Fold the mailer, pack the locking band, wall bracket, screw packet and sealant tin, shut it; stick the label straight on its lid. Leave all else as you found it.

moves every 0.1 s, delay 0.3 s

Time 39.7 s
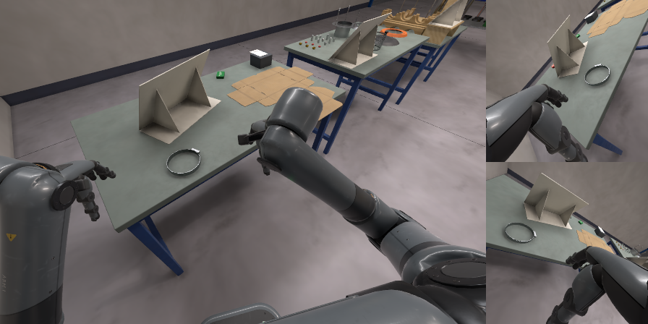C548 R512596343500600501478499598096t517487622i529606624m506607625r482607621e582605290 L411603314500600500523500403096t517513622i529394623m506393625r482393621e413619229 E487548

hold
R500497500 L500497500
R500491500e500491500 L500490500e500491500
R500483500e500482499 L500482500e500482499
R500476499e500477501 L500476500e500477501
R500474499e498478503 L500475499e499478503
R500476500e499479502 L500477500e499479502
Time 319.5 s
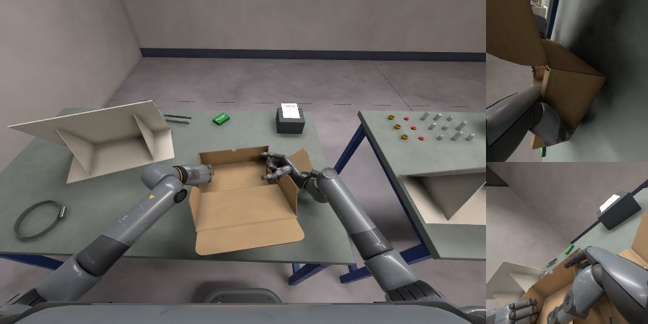C552 R520646359401510501502505600060t518493622i528595626m506544575r487540566e584618251 L458658355486580559402496482004t512464622i524444621m506443620r486437621e404612246 E500552

Ri500501500
hold
Ri500500501
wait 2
Ri500499500
hold
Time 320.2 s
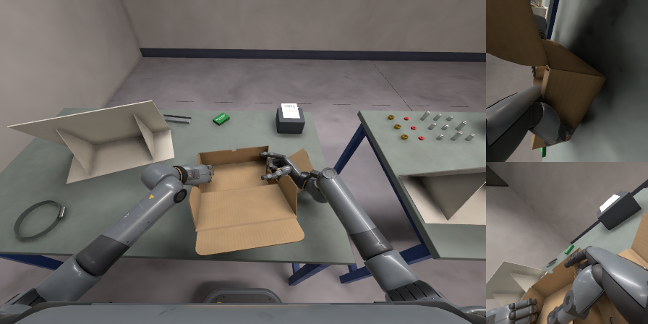C552 R520646359401510501502505600060t518493622i528596626m506544575r487540566e584618251 L458658355486580559402496482004t512464622i524444621m506443620r486437621e404612246 E500552

Ri500500499
Ri500501500
hold
Ri500501500
hold
hold
Ri500501500
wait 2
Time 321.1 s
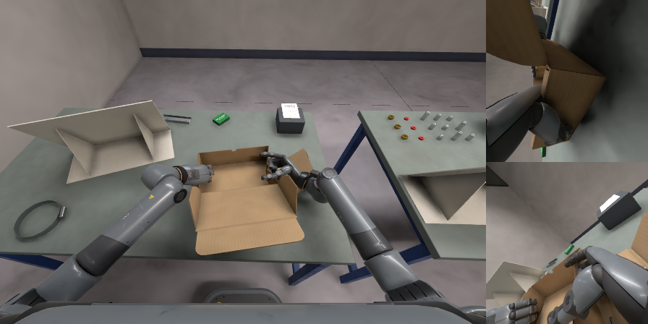C552 R520646359401510501502505600061t518493622i528598626m506544575r487540566e584618251 L458658355486580559402496482004t512464622i524444621m506443620r486437621e404612246 E500552

hold
hold
Ri500501499
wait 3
Ri500501500
hold
Ri500499500
Rm500499501
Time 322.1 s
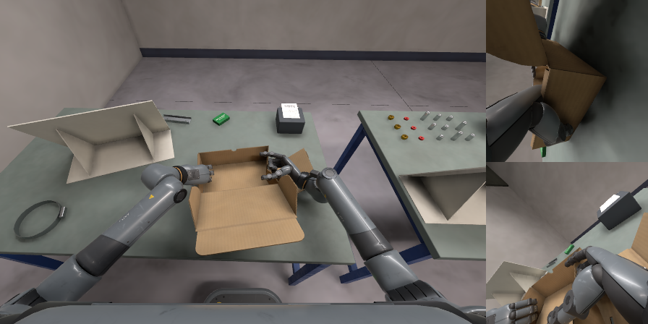C552 R520646359401510501502505600060t518494622i528596625m506544575r487540566e584618251 L458658355486580559402496482004t512464622i524444621m506443620r486437621e404612247 E500552

Ri500499500
hold
Ri500499501
Rm500500499
Ri500498501
Ri500498500
Ri500499500
hold
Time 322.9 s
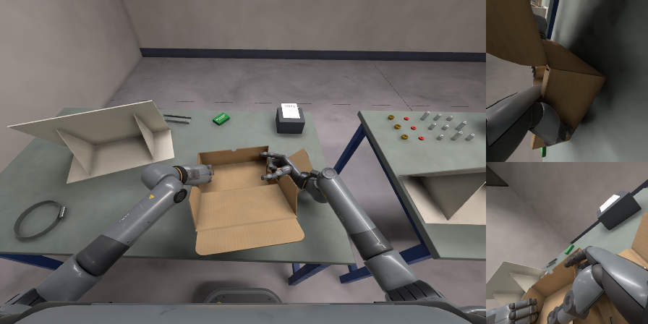C552 R520646359401510501502505600060t518493622i528596626m506543575r487540566e584618251 L458658355486580559402496482004t512464622i524444621m506443620r486437621e404612246 E500552

hold
hold
Ri500501500
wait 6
Ri500501500
Ri500501499
hold
Ri500501499
hold
Ri500501500m500501500
hold
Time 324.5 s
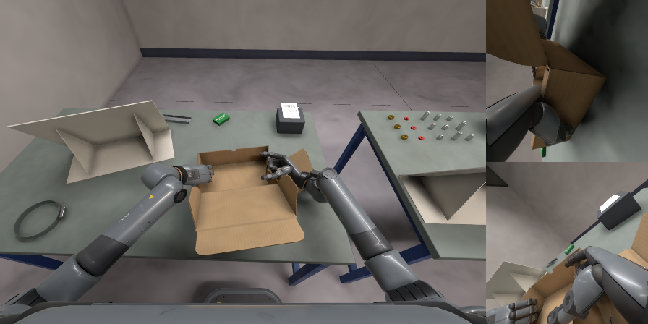C552 R520646359401510501502505600060t518494622i528597625m506543575r487540566e584618251 L458658355486580559402496482004t512464622i524444621m506443620r486437621e404612247 E500552

Ri500499501
hold
Ri500498500
Ri500498500
Ri500499500
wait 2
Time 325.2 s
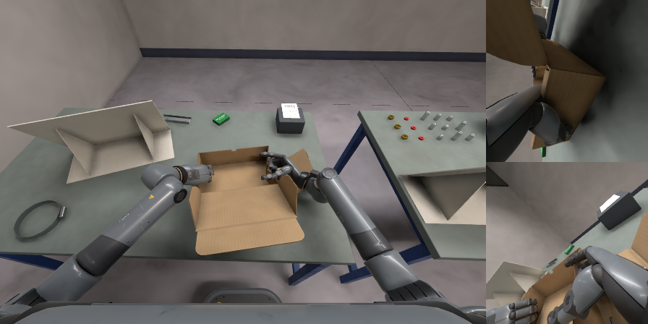C552 R520646359401510501502505600060t518493622i528596626m506543575r487540566e584618251 L458658355486580559402496482004t512464622i524444621m506443620r486437621e404612246 E500552

Rm500499500
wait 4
Ri500499500
hold
hold
hold
Rm500501500
hold
hold
Ri500499500
hold
hold
hold
Ri500499501
hold
hold
Ri500498500
hold
Ri500499500
Ri500501500
